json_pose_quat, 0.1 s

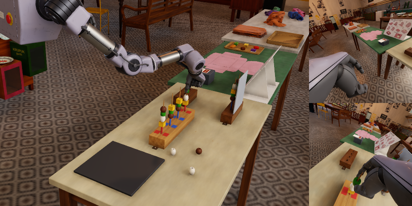R 663 -314 174, -10 24 -97, 96 27 -4, 9, tips 15 29 124, 22 62 126, 5 44 67, -12 41 60, -27 39 54. L 549 400 333, 4 -37 -93, -97 -23 6, 18, tips 15 -24 124, 22 -69 126, 5 -44 74, -11 -40 66, -27 -38 59. Base. Camera -579 -1373 857, 62 65 -43, 74 -67 6
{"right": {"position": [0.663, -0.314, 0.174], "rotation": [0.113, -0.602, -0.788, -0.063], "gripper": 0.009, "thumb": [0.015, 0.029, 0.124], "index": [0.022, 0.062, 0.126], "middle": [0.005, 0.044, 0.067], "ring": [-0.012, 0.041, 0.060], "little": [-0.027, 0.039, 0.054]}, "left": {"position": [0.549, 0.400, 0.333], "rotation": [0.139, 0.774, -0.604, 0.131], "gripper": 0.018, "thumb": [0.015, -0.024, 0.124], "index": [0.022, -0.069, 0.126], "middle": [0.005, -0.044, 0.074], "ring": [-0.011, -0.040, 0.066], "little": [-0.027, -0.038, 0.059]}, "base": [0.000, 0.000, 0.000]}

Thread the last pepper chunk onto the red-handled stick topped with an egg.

{"right": {"position": [0.663, -0.314, 0.160], "rotation": [0.111, -0.602, -0.788, -0.064], "gripper": 0.000, "thumb": [0.015, 0.031, 0.123], "index": [0.022, 0.060, 0.125], "ring": [-0.012, 0.042, 0.059], "little": [-0.028, 0.039, 0.053]}, "left": {"thumb": [0.015, -0.023, 0.124]}}
